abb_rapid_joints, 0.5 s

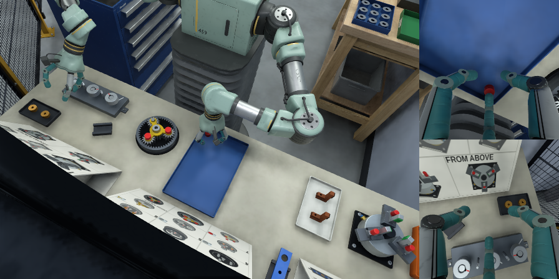R joints 85 68 -82 124 -156 100 -27, 522 -374 160, 56 -18 -81, -55 -81 -20, 77, tips 0 -47 147, 41 23 146, -40 23 147. L joints 74 38 -87 127 -141 112 27, 374 136 32, 0 -1 -100, 91 -42 0, 51, tips 0 32 146, 28 -16 146, -31 -18 146. Torso joints 383. Base. Camera 886 322 896, -50 -18 -85, -44 89 7
T_ROB_R: MoveAbsJ [84.6,67.6,-82.0,123.6,-155.7,100.5,-26.5], vmax, fine, tool0;
T_ROB_R: g_MoveTo 77.3;
T_ROB_R: Set_thumb [0.0,-46.9,146.6];
T_ROB_R: Set_index [40.5,23.3,146.3];
T_ROB_R: Set_middle [-40.2,23.1,146.6];
T_ROB_L: MoveAbsJ [74.0,37.7,-86.6,127.2,-140.8,112.5,27.2], vmax, fine, tool0;
T_ROB_L: g_MoveTo 50.6;
T_ROB_L: Set_thumb [0.0,32.3,146.2];
T_ROB_L: Set_index [27.9,-16.1,146.1];
T_ROB_L: Set_middle [-30.7,-17.6,146.0];
Set_torso [383.2];
Set_base [0.0,0.0,0.0];

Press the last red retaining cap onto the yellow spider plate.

T_ROB_R: MoveAbsJ [84.6,67.7,-82.0,123.8,-155.6,100.5,-26.5], vmax, fine, tool0;
T_ROB_R: g_MoveTo 77.5;
T_ROB_R: Set_index [40.4,23.3,146.4];
T_ROB_R: Set_middle [-40.4,23.1,146.2];
T_ROB_L: MoveAbsJ [75.2,36.9,-86.5,128.9,-140.9,114.0,28.9], vmax, fine, tool0;
T_ROB_L: g_MoveTo 47.9;
T_ROB_L: Set_thumb [0.0,32.4,146.2];
T_ROB_L: Set_index [28.0,-16.1,146.1];
T_ROB_L: Set_middle [-26.6,-15.4,147.0];
